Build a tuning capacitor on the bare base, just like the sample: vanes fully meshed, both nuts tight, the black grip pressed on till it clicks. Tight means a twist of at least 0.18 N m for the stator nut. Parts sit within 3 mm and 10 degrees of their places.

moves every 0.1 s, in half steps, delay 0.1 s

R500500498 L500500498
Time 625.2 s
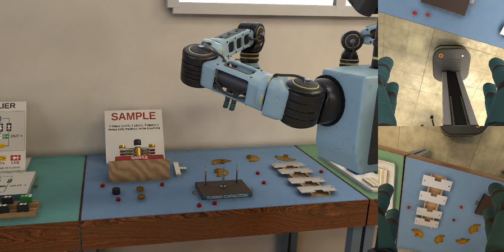C516 R632586603500600500411500455112t519434631i519566631m481566631r481434631e701508578 L549581587500600500589500545112t519566631i519434631m481434631r481566631e509543524

R502498500
R511494508502502502500
R526488523505508505500
R544482543509512508500
R566476560510516510500e562526474 L503498496
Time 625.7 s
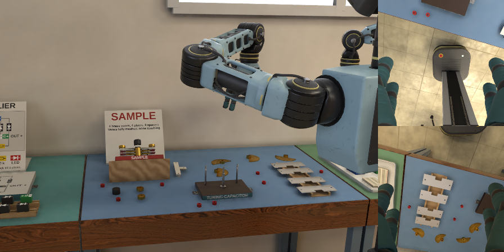C516 R633585604499600500410499456112t519434631i519566631m481566631r481434631e703509577 L548581588500600500589500545112t519566631i519434631m481434631r481566631e509543524

R586476570511520514500e576538464
R604482573511522518500e587556460
R612496571508522520500e595576462
R610516562506516522500e592596469
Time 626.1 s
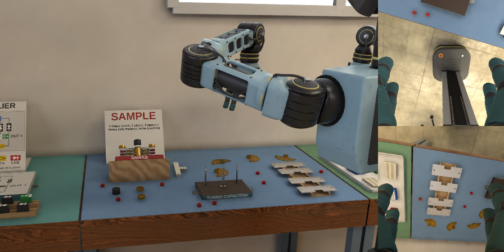C516 R645582615491599506406494466112t519434631i519566631m481566631r481434631e715515572 L549581587500600500589500545112t519566631i519434631m481434631r481566631e509543524

R595540553502510523500e583618484
R569564542498500522500e567632501
R535582531496488522500e547644521
R496596520495476517500e522642541
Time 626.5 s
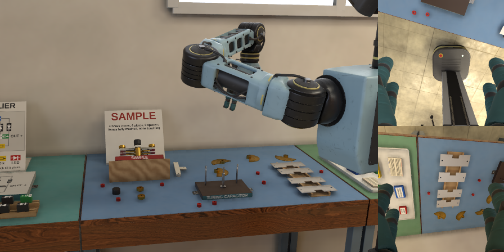C516 R661586625477597508406480472112t519434631i519566631m481566631r481434631e729533568 L549581587500600500589500545112t519566631i519434631m481434631r481566631e509543524

R457600510496462509500e497636565
R422596503498450502500e469626584
R401586497503442494500e449610596
R393572495508440489500e432582597
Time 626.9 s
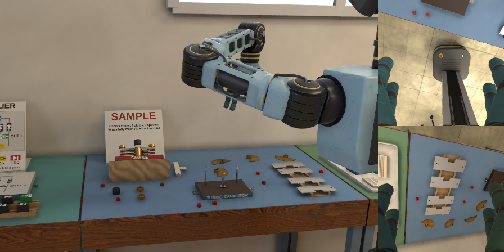C516 R658601628469595501414472457112t519434631i519566631m481566631r481434631e731554576 L549581587500600500589500545112t519566631i519434631m481434631r481566631e509543524

R395556494514438482500e423544593
R405540494519440477500e420512586
R422526495521444476500e420490576
R437518498521452476500e433480560
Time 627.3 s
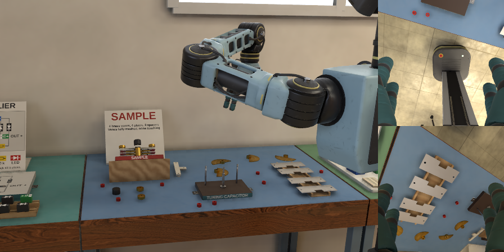C516 R642612628477597496432480430112t519434631i519566631m481566631r481434631e720565591 L549581588500600500589500545112t519566631i519434631m481434631r481566631e509543524

R455510501519462477500e444480546
R469506502516472481500e452482535
R483502503511484488500
hold
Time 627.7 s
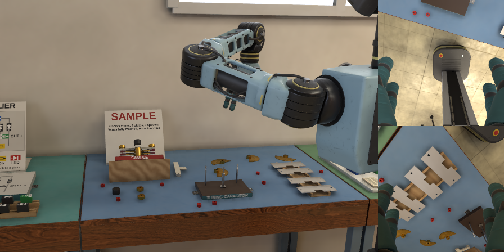C516 R633615628490599502449496414112t519434631i519566631m481566631r481434631e710562599 L549581587500600500589500545112t519566631i519434631m481434631r481566631e509543524

R498498500502496498500
hold
hold
hold
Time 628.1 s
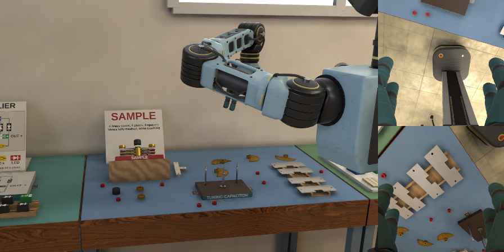C516 R632615629492600504452500412112t519434631i519566631m481566631r481434631e708561600 L549581587500600500589500545112t519566631i519434631m481434631r481566631e509543524

hold
hold
R499498496
hold
hold
R501498496
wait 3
B502501499
B507503497
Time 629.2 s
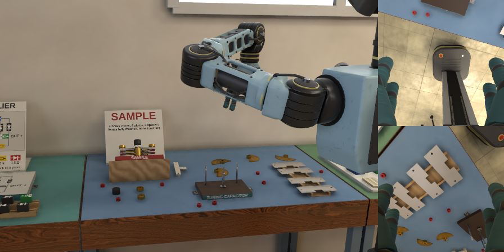C516 R632615629492600504452500412112t519434631i519566631m481566631r481434631e709561600 L549581587500600500589500545112t519566631i519434631m481434631r481566631e509543524

B514507494
B522511491
B529515488
B536517485
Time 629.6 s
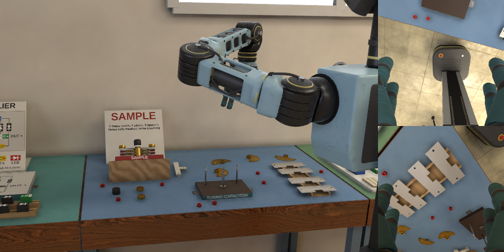C516 R630615632492600504451500413112t519434631i519566631m481566631r481434631e705561603 L546581592500600500590500543112t519566631i519434631m481434631r481566631e504543530

B542520482
B547523480
B552525478
B555526477
